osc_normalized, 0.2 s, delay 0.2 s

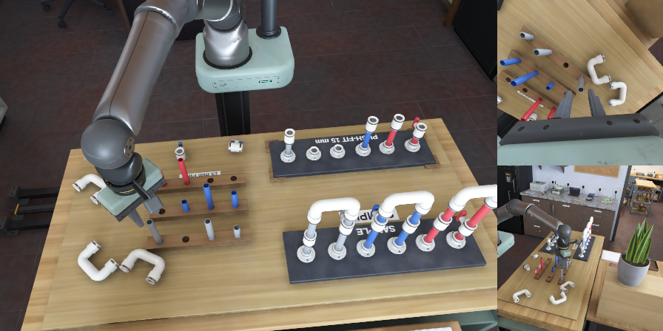R 692 -188 158, -1 0 -100, 70 -72 -1, 30. Base. Camera 1077 13 803, -60 2 -80, 8 100 -4

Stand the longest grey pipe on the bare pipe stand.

[-0.001, -0.002, 0.000, 0.000, 0.000, 0.000, 0.45, 0.000, 0.000, 0.000]
